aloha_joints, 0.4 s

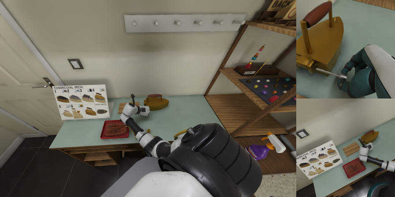R joints 18 1 67 -45 -90 139, 468 -382 70, 38 -30 -87, -61 -79 0, 4, tips 15 34 124, 16 61 125, 6 45 63, -10 43 56, -22 42 51. Torso joints 458. Base. Camera 52 -57 761, 53 -46 -72, -66 -75 0
[0.321, 0.015, 1.169, -0.784, -1.570, 2.428, 0.04, 0.015, 0.034, 0.124, 0.016, 0.061, 0.125, 0.006, 0.045, 0.063, -0.010, 0.043, 0.056, -0.022, 0.042, 0.051, 0.458, 0.000, 0.000, 0.000]

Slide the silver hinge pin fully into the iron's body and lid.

[0.322, 0.020, 1.168, -0.778, -1.569, 2.426, 0.00, 0.016, 0.041, 0.122, 0.017, 0.052, 0.123, 0.006, 0.045, 0.062, -0.010, 0.043, 0.056, -0.021, 0.042, 0.051, 0.458, 0.000, 0.000, 0.000]
